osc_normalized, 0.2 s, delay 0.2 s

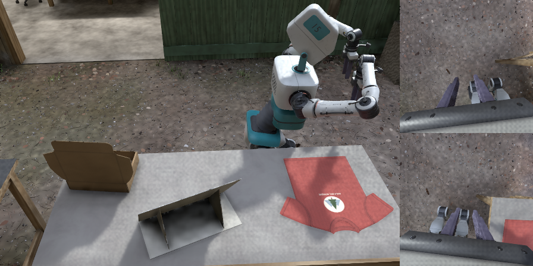R 363 -119 981, 5 0 -100, 0 -100 0, 39. L 402 181 981, 9 0 -100, 0 -100 0, 45. Base. Camera -385 -1586 2045, -6 75 -66, 100 5 -2

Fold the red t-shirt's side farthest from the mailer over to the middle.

[0.000, 0.000, 0.000, 0.000, 0.000, 0.000, 0.39, 0.000, 0.000, 0.000, 0.000, 0.000, 0.000, 0.30, 0.032, 0.000, 0.000]
